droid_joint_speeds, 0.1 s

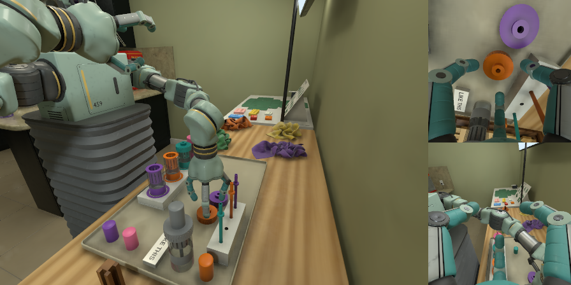R joints 73 66 -47 116 -37 56 -123, 398 -141 474, 0 100 0, 83 0 -55, 72, tips 0 -44 146, 38 22 146, -38 22 146. L joints 78 -14 -83 46 -140 108 75, 551 -129 60, 0 0 -100, 64 77 0, 73, tips 0 44 146, 38 -22 147, -38 -22 147. Torso joints 404. Base. Camera 739 -537 431, -35 85 -39, 93 37 -2

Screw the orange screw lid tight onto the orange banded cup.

[0.00, 0.00, 0.00, 0.00, 0.00, 0.00, 0.00, 0.50, 0.000, 0.000, 0.000, 0.000, 0.000, 0.000, 0.000, 0.000, 0.000, -0.10, -0.02, -0.02, -0.06, -0.03, -0.10, 0.02, 0.49, 0.000, 0.000, 0.000, 0.000, 0.000, 0.000, 0.000, 0.000, 0.000, 0.000, 0.000, 0.000, 0.00]
